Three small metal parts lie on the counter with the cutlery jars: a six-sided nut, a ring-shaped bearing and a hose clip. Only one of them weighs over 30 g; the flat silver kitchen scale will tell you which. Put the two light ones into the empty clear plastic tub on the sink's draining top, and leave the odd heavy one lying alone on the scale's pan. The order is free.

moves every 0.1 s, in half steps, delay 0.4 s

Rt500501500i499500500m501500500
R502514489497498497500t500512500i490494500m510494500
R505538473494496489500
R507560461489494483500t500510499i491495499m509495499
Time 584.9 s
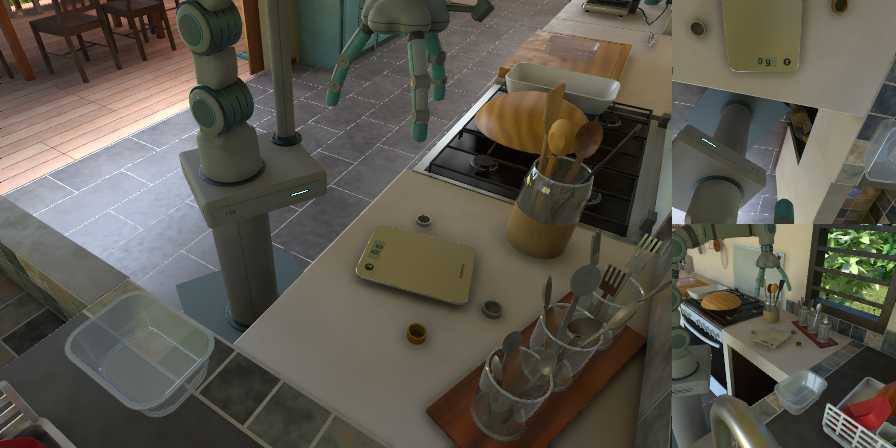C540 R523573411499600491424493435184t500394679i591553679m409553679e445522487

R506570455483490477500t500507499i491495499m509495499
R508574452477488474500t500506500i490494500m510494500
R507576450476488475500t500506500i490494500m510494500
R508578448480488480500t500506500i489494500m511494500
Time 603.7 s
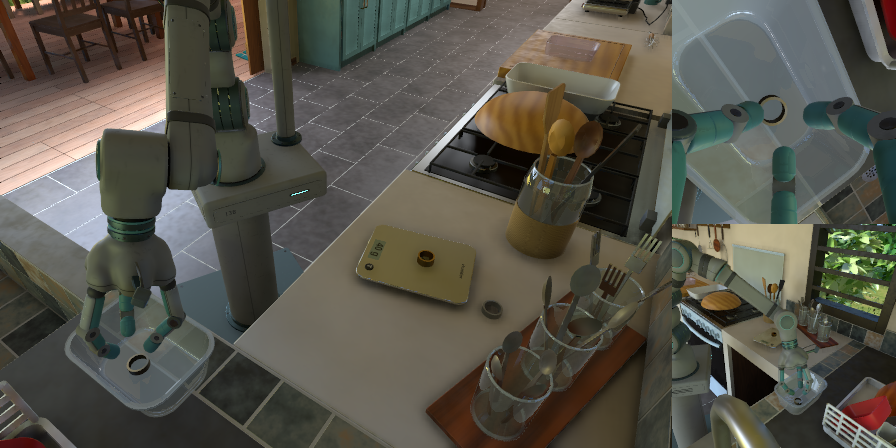C540 R423637351484594469401484505040t500470679i525515679m474515679e436527472

R597496523491470488500
R597504523495470493500
R598508523499468498500
R600508520501468502500
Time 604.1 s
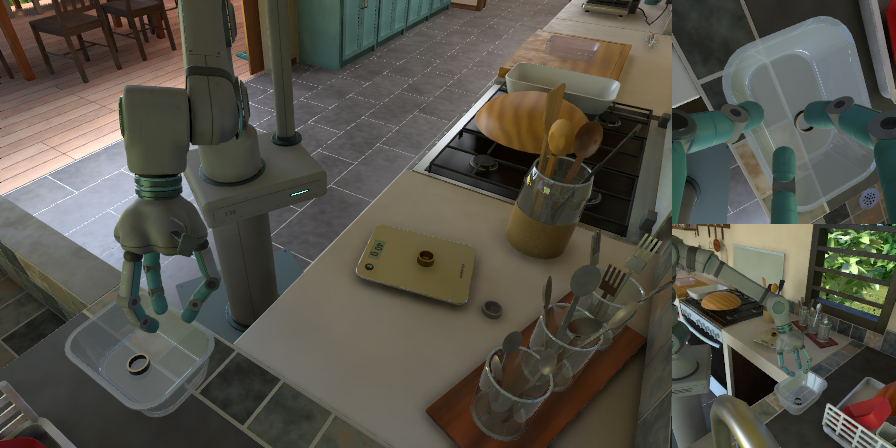C540 R442629356499592460401492485040t500470679i526515679m474515679e435525483

R600510522500468504500
R600512522500466504500
R598510523499466503500
R598510523499466503500
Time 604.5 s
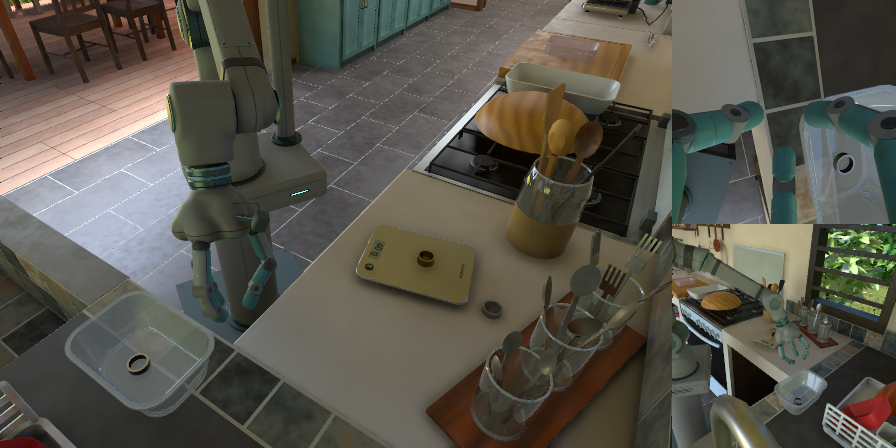C540 R464630360509591459408492463040t500470679i526515679m474515679e436524486

R600510522497466503500
R598512523497466503500
R598510521497466503500
R598510521497466503500
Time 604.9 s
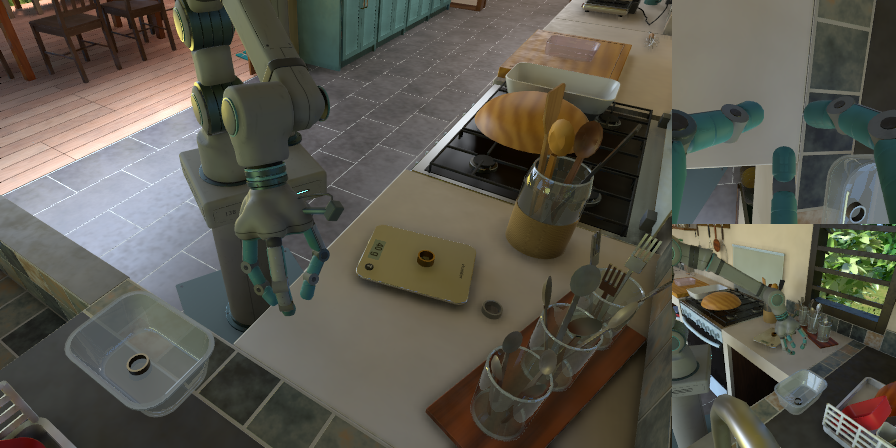C540 R487632365516591461421488440040t500470679i526515679m474515679e439525484

R598510523497466503500
R600510522495468504500
R600508520495470504500
R598508521497470503500
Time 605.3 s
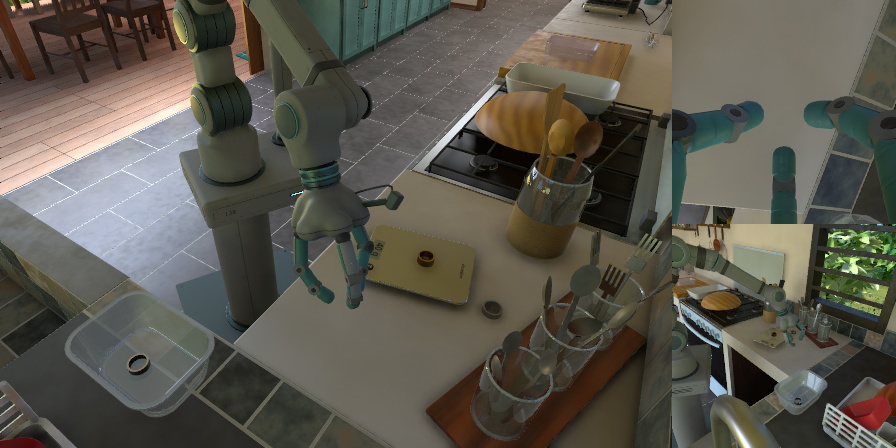C540 R509635370522590463439483422040t500470679i526515679m474515679e445526480

R598510523499470503500
R600510522504472505500
R600508520508472510500
R600506520509474514500
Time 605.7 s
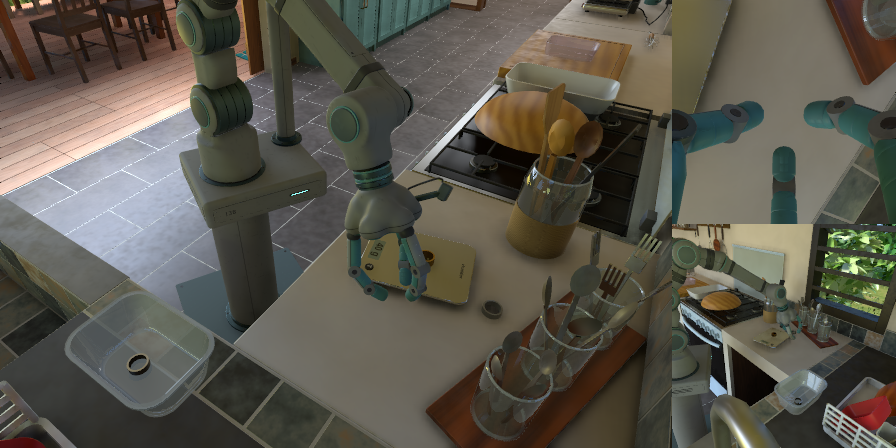C540 R532637375526590466460479411040t500470679i526515679m474515679e453529476

R597508519509478514500
R585508517508482510500
R565506514505486507500
R537502507
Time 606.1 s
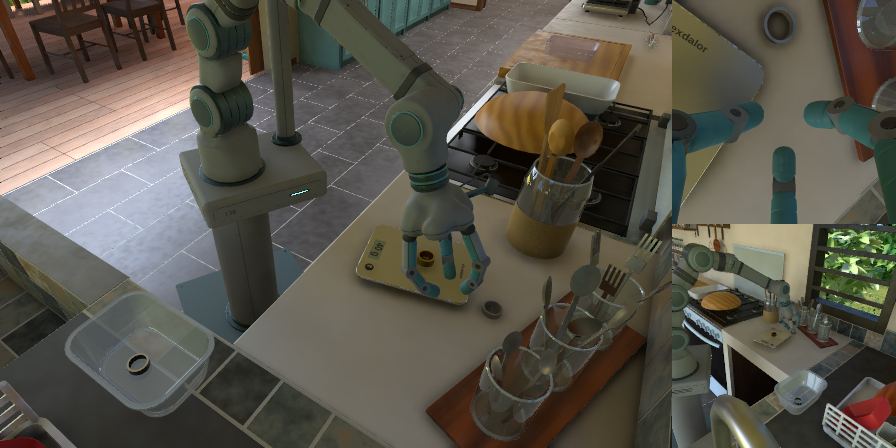C540 R554639379525594476481481404040t500470679i526515679m474515679e467535469

R511500502500498500500
hold
hold
hold
